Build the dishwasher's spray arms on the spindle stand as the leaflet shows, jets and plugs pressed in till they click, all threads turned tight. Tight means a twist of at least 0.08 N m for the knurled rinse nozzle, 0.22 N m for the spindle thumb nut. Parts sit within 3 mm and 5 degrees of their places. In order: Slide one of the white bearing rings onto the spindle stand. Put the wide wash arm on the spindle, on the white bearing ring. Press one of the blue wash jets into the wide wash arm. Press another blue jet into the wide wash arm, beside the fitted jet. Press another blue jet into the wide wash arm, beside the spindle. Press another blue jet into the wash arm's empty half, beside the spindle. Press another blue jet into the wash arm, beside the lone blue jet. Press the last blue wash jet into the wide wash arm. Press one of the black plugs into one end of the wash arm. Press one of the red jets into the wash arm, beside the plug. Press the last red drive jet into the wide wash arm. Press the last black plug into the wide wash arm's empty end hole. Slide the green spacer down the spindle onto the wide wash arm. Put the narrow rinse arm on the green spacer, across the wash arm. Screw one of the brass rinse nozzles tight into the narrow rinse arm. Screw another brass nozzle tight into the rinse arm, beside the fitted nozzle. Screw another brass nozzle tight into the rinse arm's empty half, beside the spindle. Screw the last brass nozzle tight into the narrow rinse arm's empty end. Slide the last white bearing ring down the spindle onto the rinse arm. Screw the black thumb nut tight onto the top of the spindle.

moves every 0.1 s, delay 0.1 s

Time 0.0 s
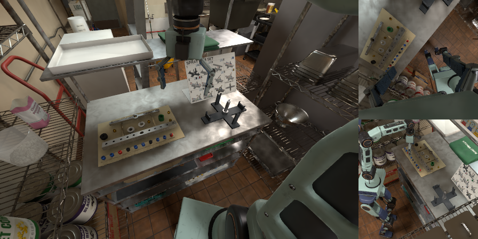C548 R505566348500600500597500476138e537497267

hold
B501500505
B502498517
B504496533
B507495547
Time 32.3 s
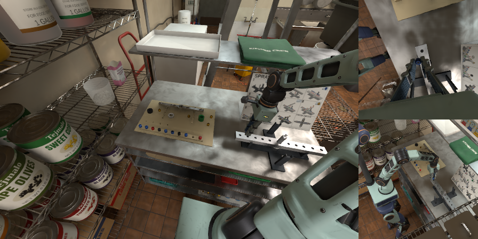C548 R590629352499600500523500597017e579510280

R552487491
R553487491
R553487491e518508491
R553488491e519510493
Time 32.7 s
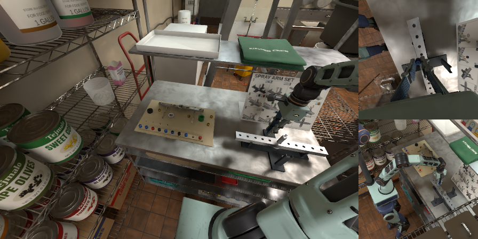C548 R614623348499600500523500597017e585512275

R554492491e520513496
R554499492e522516498
R550513492e524520501
R547525492e526524503
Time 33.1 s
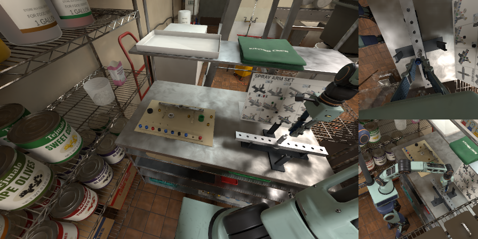C548 R637621344499600500523500597017e595518273

R544530493e526527503
R541530494
R531524495
R519515497
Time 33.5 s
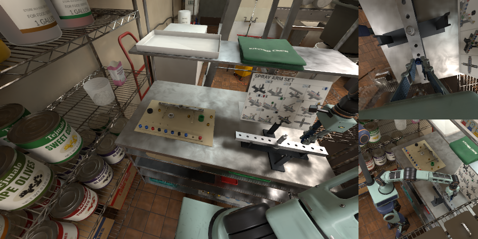C548 R656634340498600500523501597017e606531275

R509506499
hold
R499500501500500499500
hold
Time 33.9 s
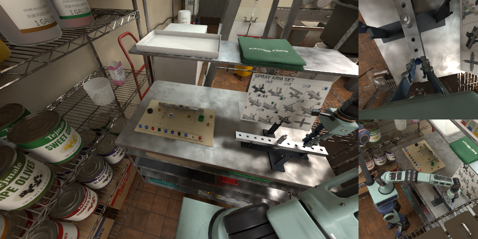C548 R659637340500600500523500597017e609534275

R500500500
hold
R500500500
hold
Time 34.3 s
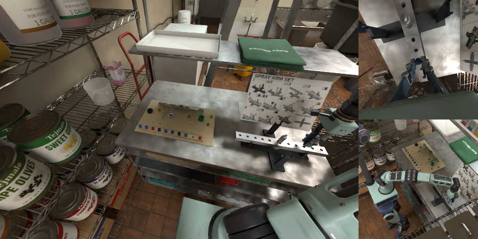C548 R659637340500600500523500597017e609534275

hold
R504504499
R508508499
R506510499
R502509500
